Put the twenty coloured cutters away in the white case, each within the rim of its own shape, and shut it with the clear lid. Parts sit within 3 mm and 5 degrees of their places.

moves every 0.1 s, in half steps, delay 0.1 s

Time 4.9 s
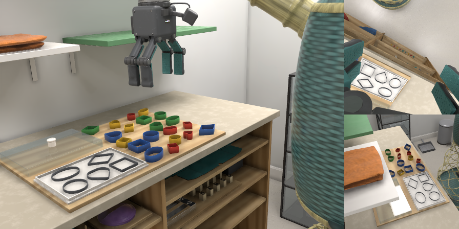C518 R488536426500600500450499413112e529468539

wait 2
R497500499499500503500
R493500499497502504500
R486502499497504506500
R478502498496504509500
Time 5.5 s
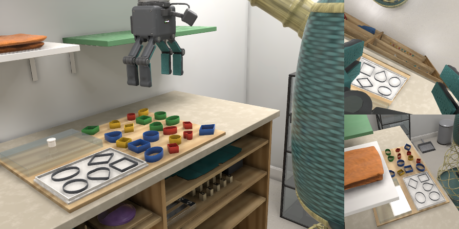C518 R487536426498600499449497414112e530468539

R476502497495504512500
R471502497493506513500e501508511
R464500497491508516500e500512513
R458498498490508519500e501510515
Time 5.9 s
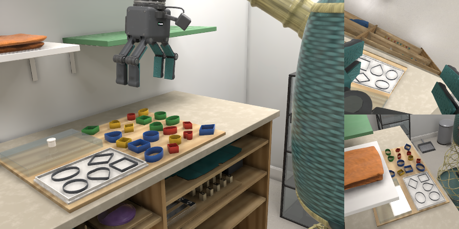C518 R481536426489599494446489416112e530469540

R455496497486508521500
R452494494485508524500
R447492494485508526500
R444488494483508527500e504514520
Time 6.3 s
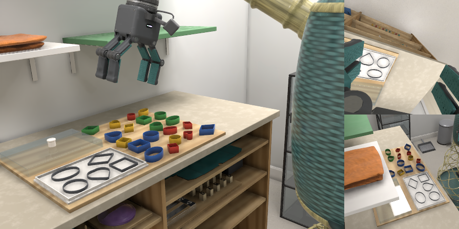C518 R470535425472595486444473422112e530471544

R444484494481506528500
R444480496479506529500
R443474494478504530500
R446470493476502531500
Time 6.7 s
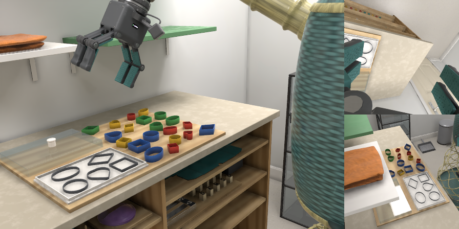C518 R458531424453585475449451430112e531473548

R448468492474500532500
R452462491472498533500e511516528
R459458490472496533500e512512527
R468452490474492532500e513516529
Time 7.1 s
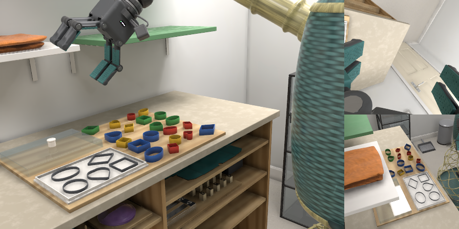C518 R447524422436566461463428441112e533477553

R475452491473488530500e512522530
R484454491473486530500e512522530
R493456490475482529500e513524532
R503458489478478527500e513526532
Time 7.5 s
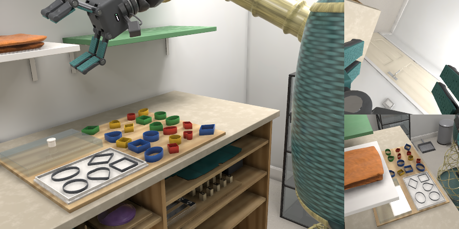C518 R443514420428541444485412454112e536480559

R514462488479474525500e513526532
R524468489480472522500e513528532
R534478491484468520500e513530532
R543486495489466517500e515530533
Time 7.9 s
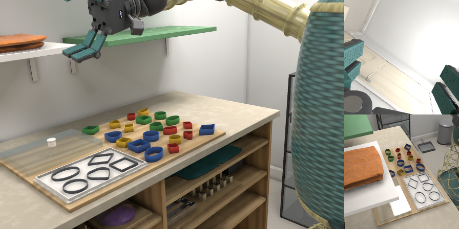C518 R446506418435520427509406467112e538485565

R550496496492466515500e516526530
R556510499496464514500e516528530
R563524503501462511500
R566534508508462507500
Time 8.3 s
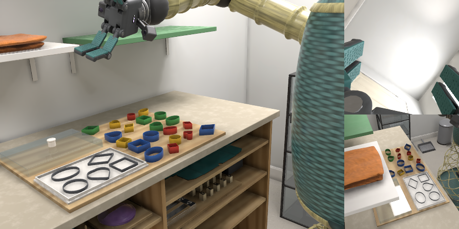C518 R457507417454510412527407475112e542490572

R567544514512464505500e519522526
R565554520515464503500e517528527
R563568528521466500500e516528526
R560576536525468500500e517524523
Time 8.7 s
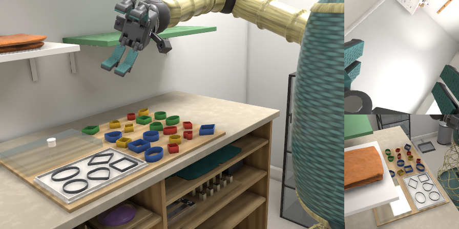C518 R472517421478518404537410475112e546496578

R558584541530472497500e519522524
R553588549533474498500e519522522
R546590557537478496500e518520520
R540592562538482495500e516520517
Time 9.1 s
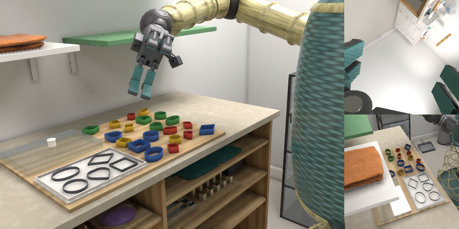C518 R484535431497539408542417463112e550502583

R533590566540486494500e518514517
R527590572541488496500e518514517
R523586576541490496500e516518517
R518582581541494496500e514518513
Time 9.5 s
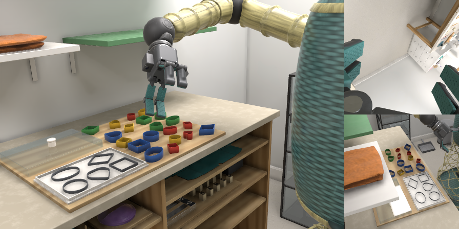C518 R491555446506563423544429445112e554506588

R513578584544498497500e516510512
R509570584542502498500e515512510
R505562581540504499500e512514510
R502556580538504500500e512510510
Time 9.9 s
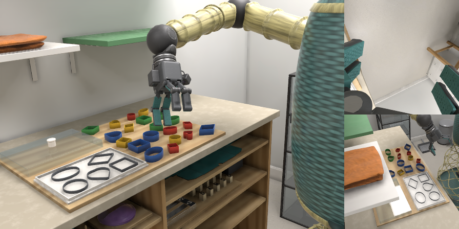C518 R493571464508583445543447427112e559511591

R500550580537504501500e511510508
R500544577535506502500e515510510
R499536571532508501500e511508508
R497530567530508502500e511506508
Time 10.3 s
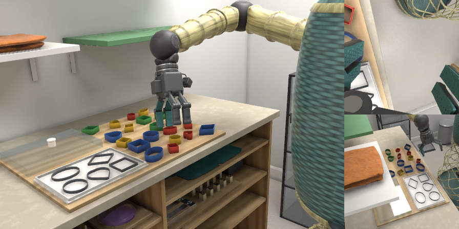C518 R493582481506594467539468414112e562514594

R496526561529508503500e507506505
R496522556526508502500e508506507
R497516549522508502500e507504505
R498514542520508503500e504506503
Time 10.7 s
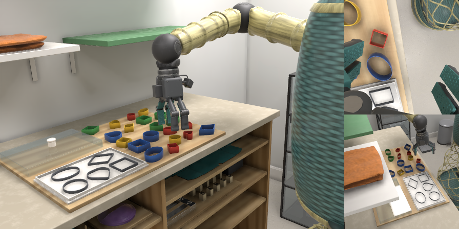C518 R493587494503599486534486407112e564516596

R498510535517506502500e505504504
R497508529513504502500e504504503
R499504523510504502500e503502501
R500504516507504501500e504502503
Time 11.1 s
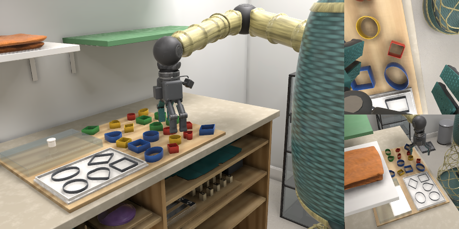C518 R492589502500600497530497405112e566517597

R500502509505502502500
hold
hold
hold
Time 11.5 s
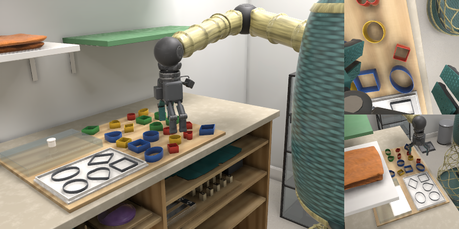C518 R492590504500600500529500404112e566517597

R500510500500500500460
R499520498500500500460
R499532498499502498460e493518499
R497540499499502498460e495526503
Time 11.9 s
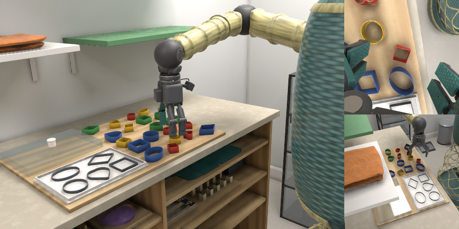C518 R492592504500600500528500404089e566518597

R498538501500500500466e493526499
R500530500
R501526497
R501526497
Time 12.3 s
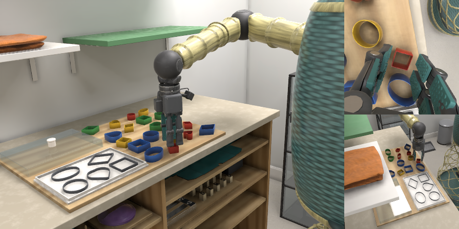C518 R492600504500600500528500404042e565522597

R500522500
R500514500
R500506500
hold
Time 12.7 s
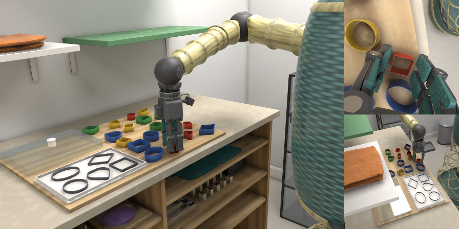C518 R492604504500600500528500404042e564524597

hold
R500498500500500500485
hold
R499500498
hold
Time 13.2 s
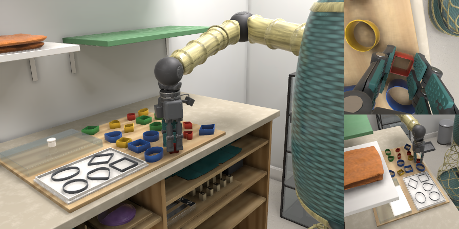C518 R492604504500600500528500404030e564524597

R500496500
R500474500500500500496e505492502
R496452497e504480500
R481450485500492500500e485478490
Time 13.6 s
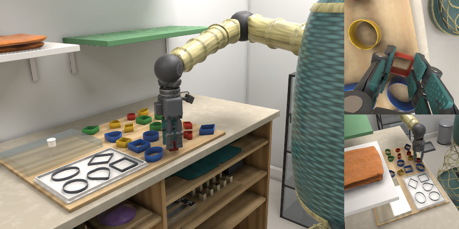C518 R492601504500600500528500404030e564524597

R462462471500484500500e459482474
R438482456502474499500e434490461
R423494446500468500500e422498451
R418500440500466500500e415506443
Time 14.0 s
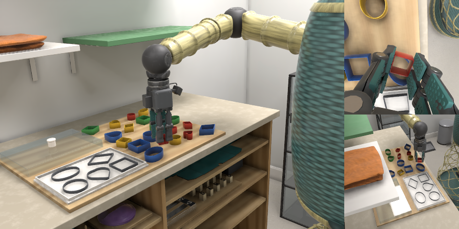C518 R482594497501600500542500409030e556520592

R417500438500464500500e419506441
R418502440499464503500e425506440
R420502443499466503500e433508443
R435502455499472503500e447508451
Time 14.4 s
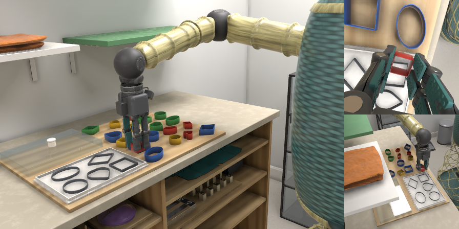C518 R464594484501600500564499423030e539521579

R456504469501480502500e463506465
R478502485
hold
R500500500498500501500
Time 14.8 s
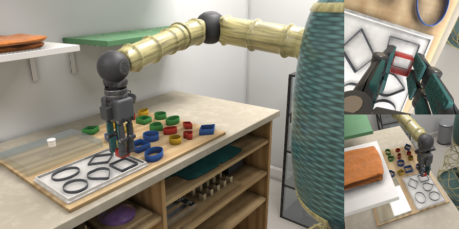C518 R456594478501600500573500431030e530522571

hold
R502504499
R500516500
R499528503
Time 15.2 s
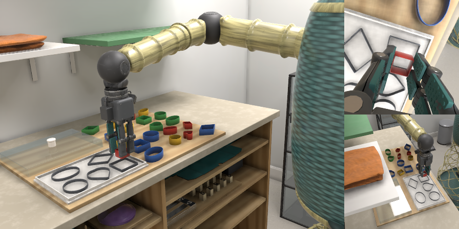C518 R456595478500600500573500431030e530522571

R499532503500502500500e498518501
R500528500e498518501
R500520500e497516499
R500512500
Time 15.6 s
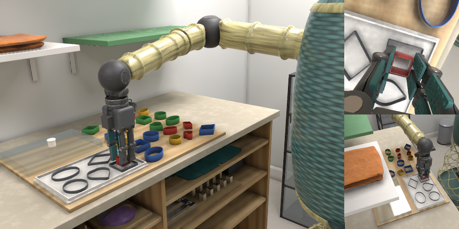C518 R456601479500600500572499431030e530525571

R500506500
hold
hold
R501500497500500500510
R502500499500500500505
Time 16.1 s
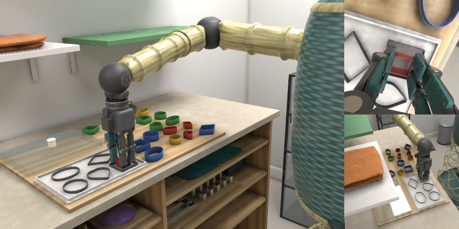C518 R456603479500600500572500431030e530527571

R500500500
hold
hold
hold
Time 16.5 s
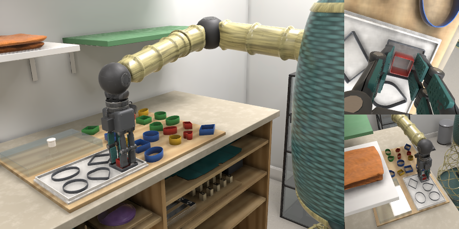C518 R456603479500600500572500431035e530527571

R500488500
R500466500
R507456512500502500500e511478508
R518466533500508500500e527486524
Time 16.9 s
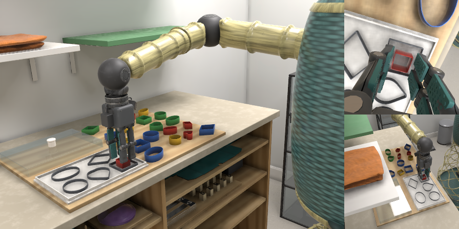C518 R456598479500600500572500431035e530524571

R532484560500514500500e550492546
R544496586500518500500e569494561
R550500598500522500500e581496566
R552498601500524500500e587496565
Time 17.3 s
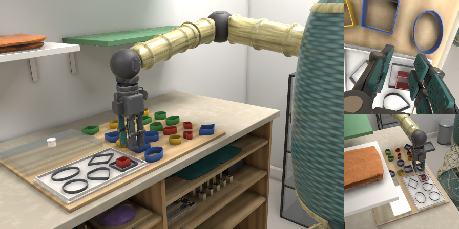C518 R463595494500600500564500423035e540522581

R551498600502524499500e590500563
R549498601501522497500e589504557
R551500600499522498500e595504554
R551502600500522500500e596502548
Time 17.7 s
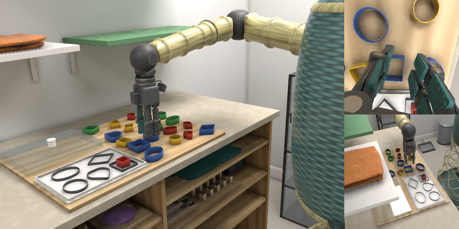C518 R474595515500600500550500413035e560522594

R550500598502522499500e592502541
R549500601502524499500e595504538
R544506586502520499500e585508532
R534520563500514500500e558514519
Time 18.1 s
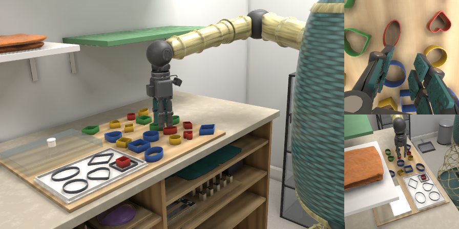C518 R485595537499600500534500406035e581523604

R518522538501508497500e531514511
R506512515501504497500e508504502
hold
hold
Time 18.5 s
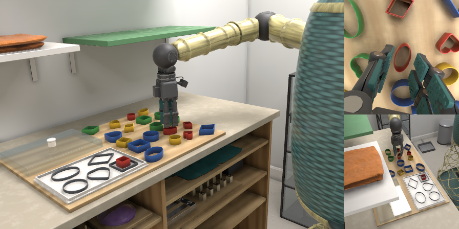C518 R489599544500600499529499404035e590525607

hold
hold
R503506501500498500500
R505514502
R504520500501498502500
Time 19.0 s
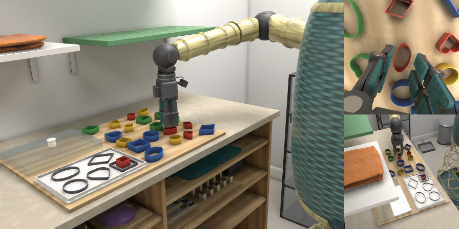C518 R489599544500600500529500404035e590525607

R502520499
R499518498
R499514498
hold
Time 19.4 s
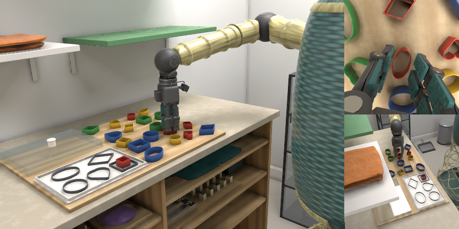C518 R490603544500600500530500405035e590526607

hold
hold
hold
R500500500500500500489
hold
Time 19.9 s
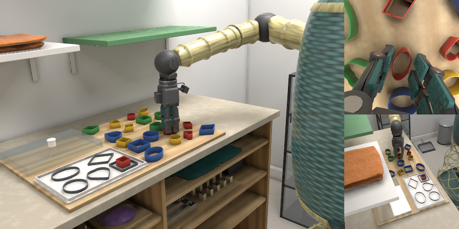C518 R490604544500600500530500405035e590527607

hold
hold
R499496498
R500474500500500500495e502492499
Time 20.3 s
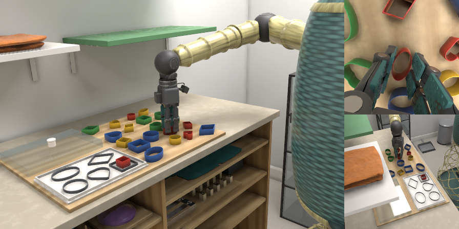C518 R490604544500600500530500405028e590527607

R496450497e502486499
R482448480500496500500e480482493
R463460461500492500500e453482484
R444480442501490497500e422486474
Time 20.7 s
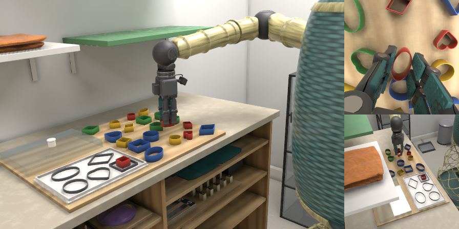C518 R487595542499600500532500405028e589524607

R432492428500486500500e406488464
R425500420500484500500e401498460
R424500418500486500500e400500454
R425500420499486503500e405498449
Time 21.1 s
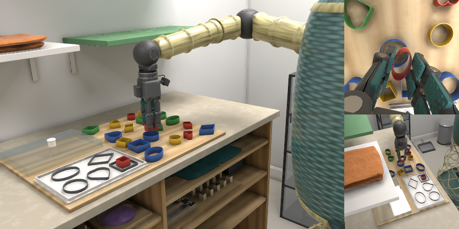C518 R472593526501600500542500409028e570522599

R426500422499484503500e411500448
R426500422499484503500e410502442
R425502420500486500500e412502438
R425500420501486502500e415504434
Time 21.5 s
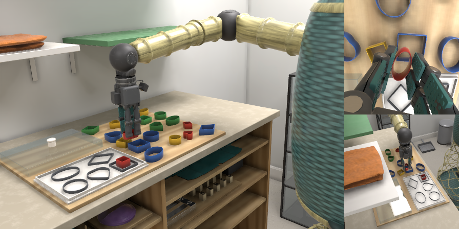C518 R456594509501600500551500414028e549522588

R425498420499484503500e421506433
R424498422499486503500e424508430
R424500422501486502500e425506424
R425502420501484502500e428508421
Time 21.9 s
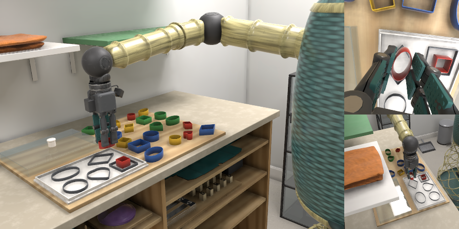C518 R440593492501600500560500420028e531523573

R425500420499484503500e435508421
R426500422499486503500e437508416
R428500425499486503500e440508414
R443506440501488502500e456512431
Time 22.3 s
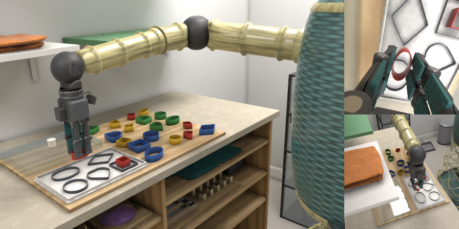C518 R424594475501600500569499428028e516524555

R460510460501492502500
R482508483
hold
R500500500
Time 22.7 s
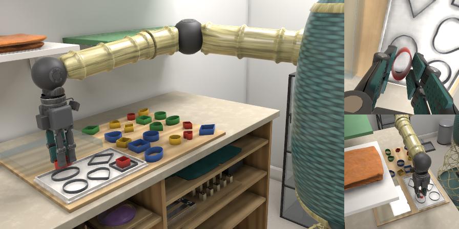C518 R416595468500600500572500431028e509526543

R500500500
R500502500
R501512502
R503524501
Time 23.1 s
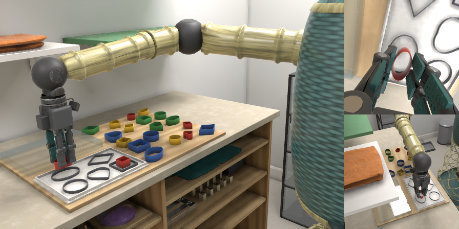C518 R416596467500600500572500431028e509526543

R502530499
R502528499e497516499
R500520500e502518504
R500512500
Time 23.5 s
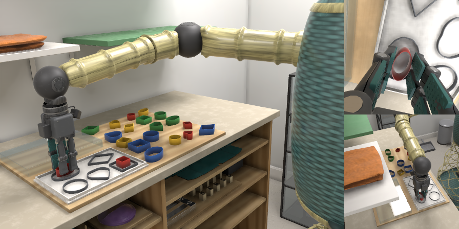C518 R417602467500600500572500431028e509529543

R500506500
hold
hold
R500502500500502500518
hold
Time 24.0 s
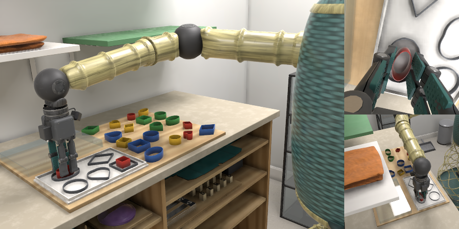C518 R417603468500600500572500431028e509530543

R500502500500500500500
hold
R500486500
R500464500
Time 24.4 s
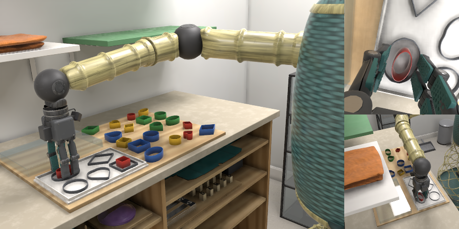C518 R417603468500600500572500431046e509531543

R511456508
R532466521e522482536
R556482540e538492563
R575494555500502500500e552494581
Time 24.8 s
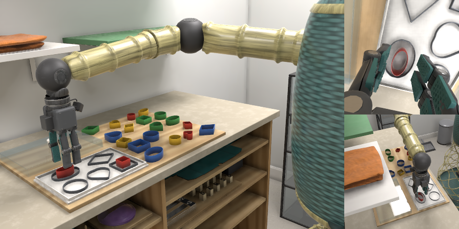C518 R420596470500600500572500431046e511526547

R588498562e563490589
R590498563499502498500e566492585
R591498565e572490584
R591500565499502498500e574492578
